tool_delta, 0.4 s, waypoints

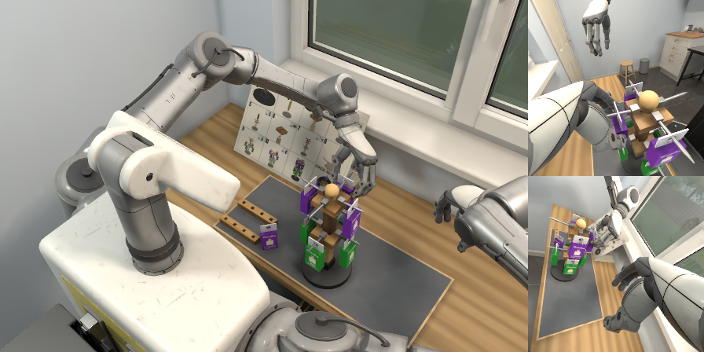R 346 839 634, 0 100 0, -18 0 98, 60, tips 12 12 134, 26 89 136, 7 89 136, -11 43 71. L 157 913 830, -31 88 -37, -77 0 64, 40, tips 14 -22 134, 26 -78 135, 7 -78 135, -11 -46 60. Base. Camera 1192, -3 72 69, 100 5 0

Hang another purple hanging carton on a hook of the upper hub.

R500500500500500500501t500500500i500500500m500500500r500500500 L500501501500500500503t500501500i500499500m500499500r500500500 B500501500
